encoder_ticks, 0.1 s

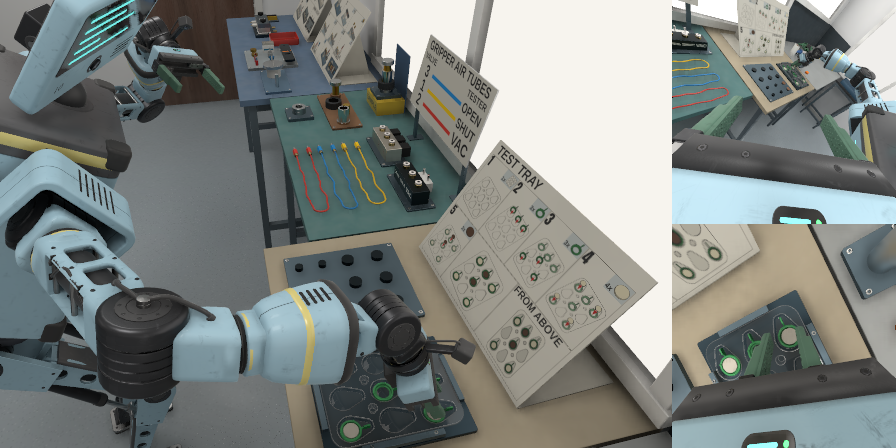R joints -26 106 42 76 -90 53 30, 560 -652 36, 38 -20 -90, -46 -89 0, 33. L joints 84 46 -14 138 -83 71 29, 396 112 297, 30 -89 -35, -84 -42 35, 110. Torso joints 331. Base. Camera 238 -961 735, 33 70 -63, 91 -42 0
1753,3255,2524,2914,1022,2647,2388,33,3001,2566,1891,3621,1099,2851,2382,110,331,0,0,2048

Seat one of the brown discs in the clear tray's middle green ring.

1819,3224,2514,3019,960,2697,2454,43,3001,2566,1892,3621,1100,2851,2382,110,331,0,0,2048
